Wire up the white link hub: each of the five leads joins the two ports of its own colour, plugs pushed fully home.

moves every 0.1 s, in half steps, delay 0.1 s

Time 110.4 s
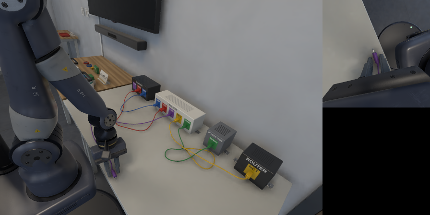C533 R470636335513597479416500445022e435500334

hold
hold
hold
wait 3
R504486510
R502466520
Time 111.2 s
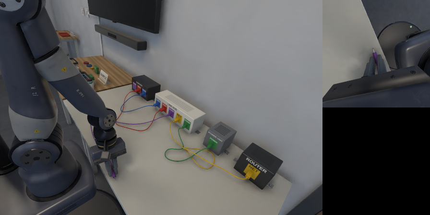C533 R469636335513597480416500445010e435500334

R493448536500496500500
R491442554500490500500
R488456580500478500500
R486476602500468502500
R484490614500464502500
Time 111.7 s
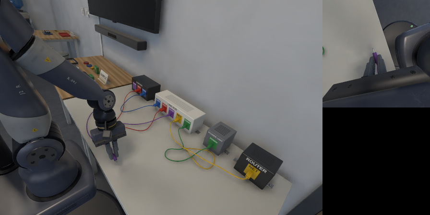C533 R468624348516597481421501438010e421499326

R484496620502460502500
R484500622502458502500
R484500620502458500500
R484500620502458500500
R484498622500458500500
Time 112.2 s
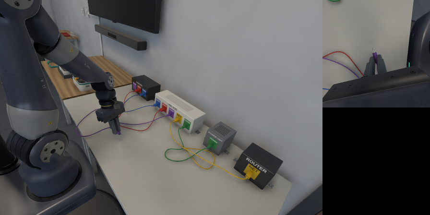C533 R464622380521597487449500414010e428500339

R484498624500458502500
R484500622502458502500
R484500620502458500500
R484498620502458500500
R484498622502458500500
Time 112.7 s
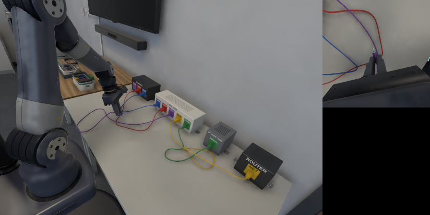C533 R459622413524597496486500401010e430505358

R484498622502458500500
R482498618502458500500
R482498620500458500500
R484498620500458500500
R484498616502458500500
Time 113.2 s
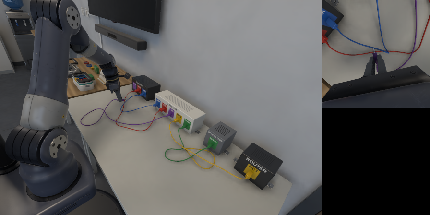C533 R453621447524597506526499403010e430514376

R484496614502460500500
R486498610502462500500
R494502596502468500500
R504508580502476500500
R521516564502484500500
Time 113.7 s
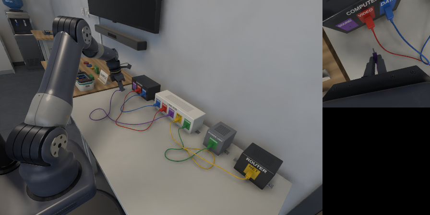C533 R449621477520597514558499419010e430527393

R533522549
R531518531500498500500
R524512516
R512506506
R504502500
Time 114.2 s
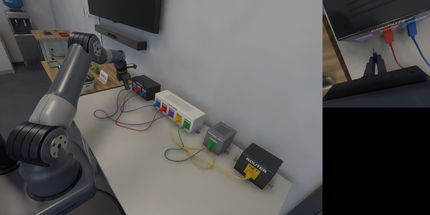C533 R456626490519597515564500423010e434539402

R500496500502500500500
R500496498
hold
hold
hold
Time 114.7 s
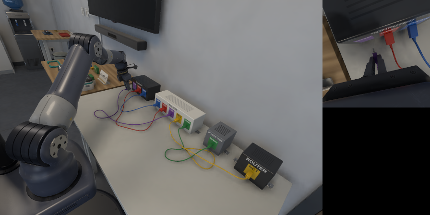C533 R456626490519597516564500423010e434540402

hold
hold
hold
R500496496
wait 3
R500500506
R502502514
R504502518
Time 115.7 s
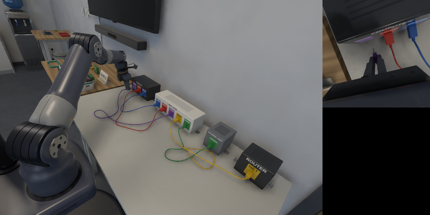C533 R456626491519597516564500423010e434540403

R506500516
R506500512
R508500508
R510498506
R510496506
